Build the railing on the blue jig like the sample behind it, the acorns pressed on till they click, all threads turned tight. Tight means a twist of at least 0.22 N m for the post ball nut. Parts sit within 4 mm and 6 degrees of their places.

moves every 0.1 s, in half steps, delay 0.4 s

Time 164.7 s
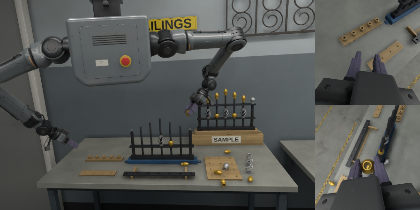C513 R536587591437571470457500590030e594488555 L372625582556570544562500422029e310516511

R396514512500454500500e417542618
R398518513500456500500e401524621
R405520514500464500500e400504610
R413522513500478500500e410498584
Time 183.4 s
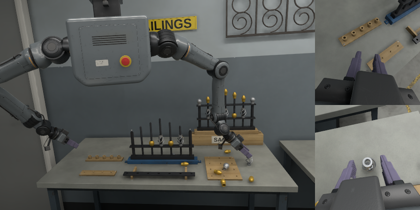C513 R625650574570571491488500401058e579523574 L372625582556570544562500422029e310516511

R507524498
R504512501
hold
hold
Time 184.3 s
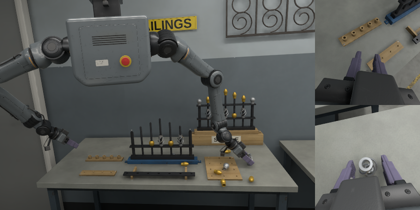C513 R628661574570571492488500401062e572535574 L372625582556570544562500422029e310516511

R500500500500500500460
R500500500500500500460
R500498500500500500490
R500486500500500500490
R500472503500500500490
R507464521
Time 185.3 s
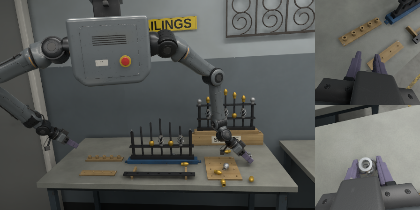C513 R628658574570571492488500401039e574532574 L372625582556570544562500422029e310516511

R459480600500512500500
R429470576501522498500
R406464553500532497500
R391460534498538499500
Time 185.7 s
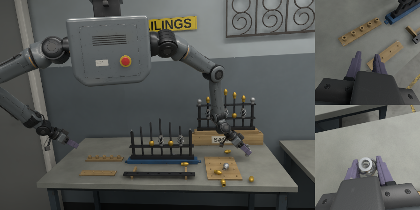C513 R630652590570571491488500401039e573529579 L372625582556570544562500422029e310516511

R386458522500540500500
R385458516500540500500
R384458515497540500500
R382458514497540500500e446494549
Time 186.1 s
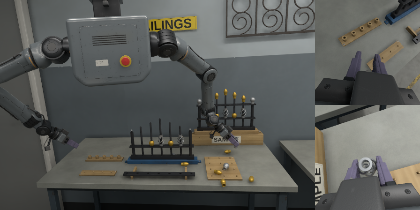C513 R615646607568571481472500404039e565530589 L372625582556570544562500422029e310516511

R381460515500540500500e439476561
R382458516500540500500e432462566
R384456515498540499500e429458561
R384456515498540499500e431460552
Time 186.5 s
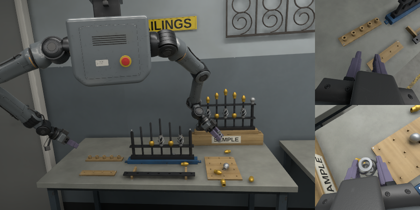C513 R590637612559571462446500416039e558529597 L372625582556570544562500422029e310516511

R381458515500540500500e438464543
R381458515500540500500e440466537
R382458516499540502500e445468530
R381458518499540502500e449466526
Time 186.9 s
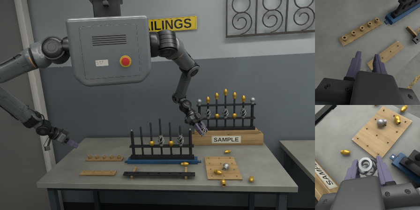C513 R564628615545571446423500436039e544522610 L372625582556570544562500422029e309516511

R380458519500540500500e451462523
R378458518500540500500e458460520
R380460519499540502500e466464514
R381460521499540502500e475470509
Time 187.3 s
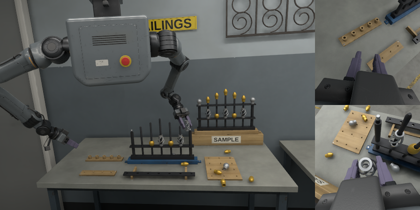C513 R538618619527571435408500461039e531513618 L372625582556570544562500422029e310516511

R381458521499540502500e488474506
R379458517500540500500e503482502
R381460508500538500500e516486500
R389462489499536502500e535488497
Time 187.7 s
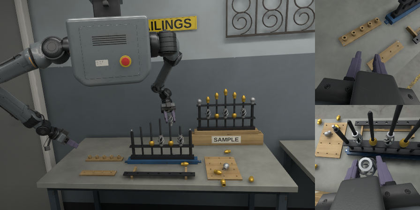C513 R512609623507571430400501491039e522505622 L372625582556570544562500422029e310516511

R399468463500530503500
R426478429502522501500
R456488404502514501500
R476498399
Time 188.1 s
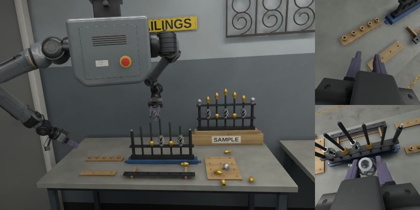C513 R485600627487571431402501520039e521501623 L372625582556570544562500422029e309516511

R485506409
R492512440
R498516470
R500512490
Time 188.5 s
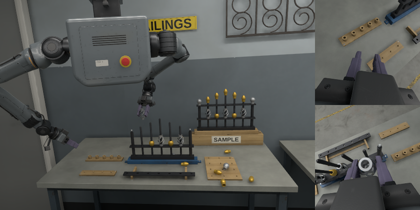C513 R469595613475571434407501536039e536503619 L372625582556570544562500422029e309516511

hold
hold
hold
R499508504
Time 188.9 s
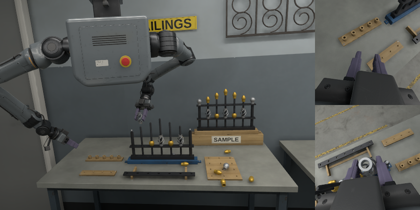C513 R467596599474571434407500537039e542507616 L372625582556570544562500422029e309516511

R499514507
R499518504498500499500
R500522503
R500524500
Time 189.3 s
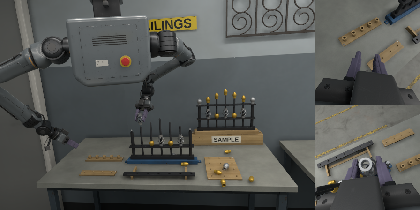C513 R467598599474571434407500537039e542508616 L372625582556570544562500422029e309516511

R501530498
R501550496
R502574494
R501590496500500500490
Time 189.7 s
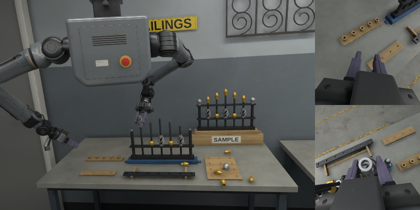C513 R466601600474570434407501537039e540510616 L372625582556570544562500422029e309516511

R501594498500500500490
R500580500500500500490
R499560502
R502538501
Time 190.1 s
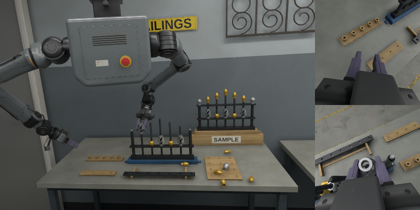C513 R467615599474570434407501537035e536516616 L372625582556570544562500422029e309516511

R502522501
R502508501502500501500
hold
R500502500
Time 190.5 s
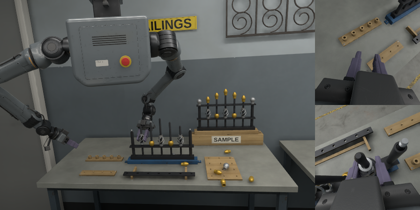C513 R467631599474570433407501537035e527525614 L372625582556570544562500422029e309516511

hold
R500500500
hold
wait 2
R500500500500500500521
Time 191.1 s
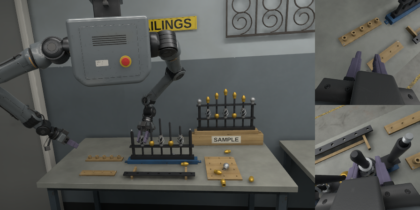C513 R467632599474570434407500537035e525527613 L372625582556570544562500422029e309516511

hold
hold
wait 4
R504488508
R507474521
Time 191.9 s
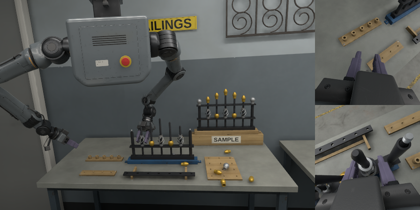C513 R467632599474570434407500537053e526527613 L372625582556570544562500422029e309516511

R512446540500502497500
R515418555502506494500
R515402565507514485500
R513400564509520476500
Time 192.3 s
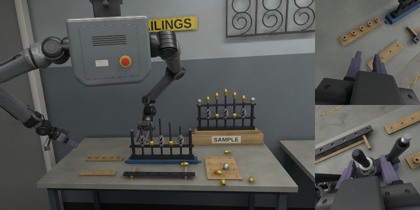C513 R467631600474570434407500537056e526526614 L372625582556570544562500422029e309516511

R512408543508522473500
R514418514509524476500
R521438471509524476500
R525458433510526475500e574474472
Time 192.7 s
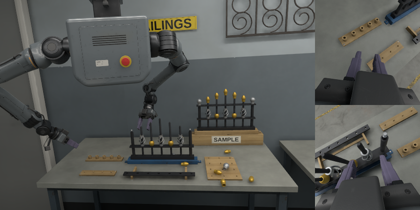C513 R470613612475575438410507544056e532515617 L372625582556570544562500422029e309516511

R525478405511530476500
R525492392513532474500
R526504387514534476500
R523512388515534478500
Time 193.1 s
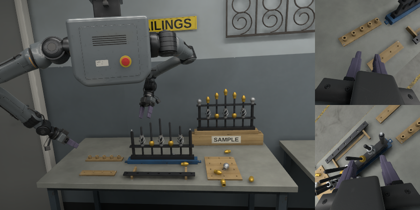C513 R474597611480583449423519560056e544505616 L372625583556570544562500422029e309516511

R522528392515534478500e514528483
R520546398515536478500e493540492
R513566410516536482500
R507584427518536484500
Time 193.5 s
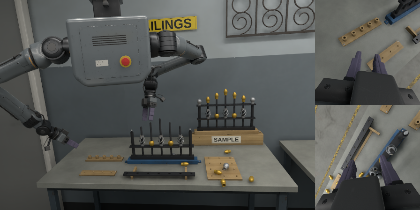C513 R479595591485591461441523577056e557505608 L372625582556570544562500422029e309516511

R505598443518538484500
R501606457520538485500
R499612463520536488500e461584469
R498614468519536489500e466578463
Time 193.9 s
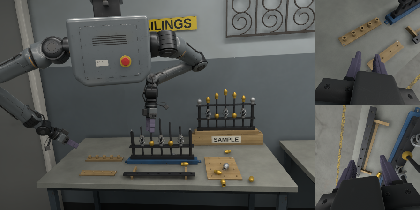C513 R484607567491597478471519594056e557515605 L372625582556570544562500422029e310516511

R500608472516528492500e471564462
R498598473511516496500e474548469
R500576484
R498548496
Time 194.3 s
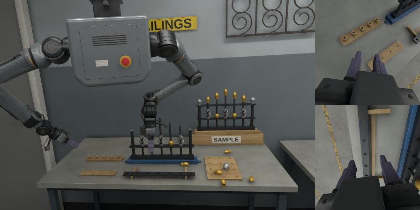C513 R484631557497600493501507600056e549534600 L372625582556570544562500422029e309516511

R500522503
hold
R500500500
hold
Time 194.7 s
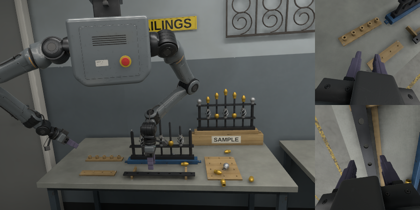C513 R483651553500600500512500599056e543545593 L372625582556570544562500422029e309516511

hold
R500512500
R500526500
R497538500
R497542500
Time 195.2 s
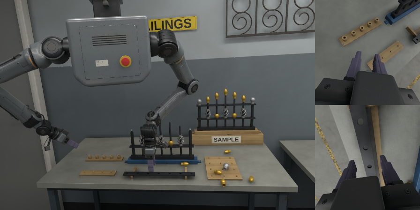C513 R483652553500600500511500599056e542546593 L372625582556570544562500422029e309516511

R498536499e495516483
R500526500e503514480
R502516501
hold
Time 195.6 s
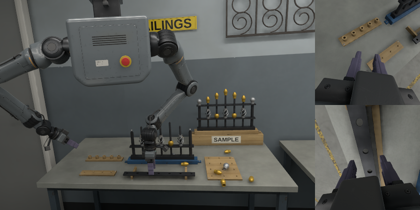C513 R483659553500600500511500599056e540548592 L372625582556570544562500422029e309516511

hold
hold
R500500500500500500460
R500500500500500500460
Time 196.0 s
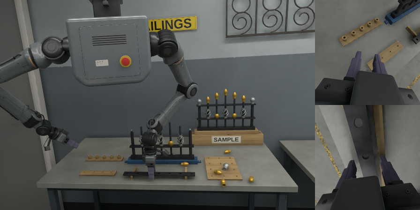C513 R483664553500600500511500599056e540550589 L372625582556570544562500422029e310516511

R500500500500500500460
hold
R500498500500500500460
R500498500500500500463
hold
R500488500
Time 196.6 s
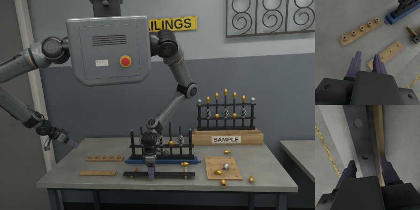C513 R483664553500600500511500599056e540550589 L372625582556570544562500422029e310516511

R500474500
R501450508
R503422518
R504406531e533466516
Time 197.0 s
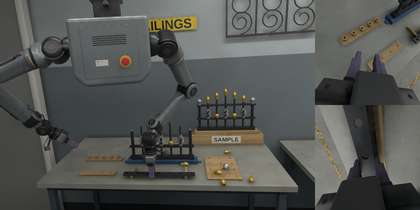C513 R483664553500600500511500599031e540550589 L372625582556570544562500422029e309516511

R505402542e529462521
R505402548e524462524
R507400549e516460528
R507400552e508456532
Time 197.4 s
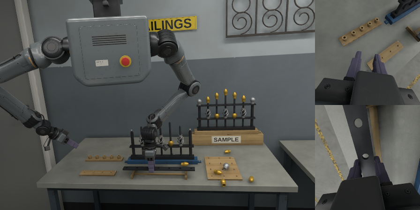C513 R483654555500600500511500599031e545547590 L372625582556570544562500422029e309516511

R506400553e498444544
R507402552e487422564
R507402552e480398573
R506402553498500499500e481380569
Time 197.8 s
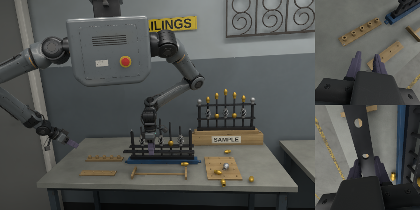C513 R484632564499600500512500599031e551538595 L372625582556570544562500422029e309516511

R508402557e489374550
R510412561e504386527
R510424564e515398510
R508452567e521426499
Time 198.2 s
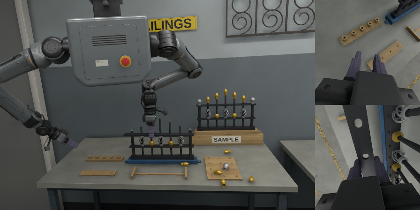C513 R486611575499600500512500599031e550521607 L372625582556570544562500422029e309516511

R506480566
R507502546
R504514524
R502512507
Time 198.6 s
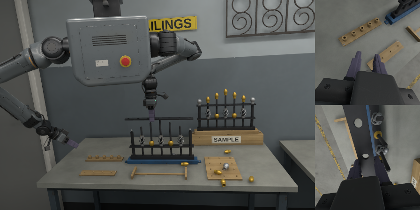C513 R487592588499600499512501599031e551497614 L372625582556570544562500422029e309516511

hold
hold
R502506501498500496500
R500518500499500494500
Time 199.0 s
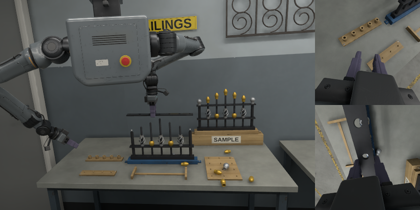C513 R488591598499600499511501599031e555493612 L372625582556570544562500422029e310516511

R500524500
R502526501500500497500
R503528502
R502530501
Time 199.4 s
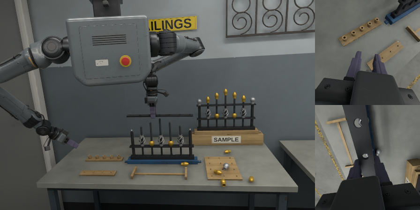C513 R489594599500600499512501599031e555494612 L372625582556570544562500422029e310516511

R502528501
R500528500
R502528501
R501528498e490516503
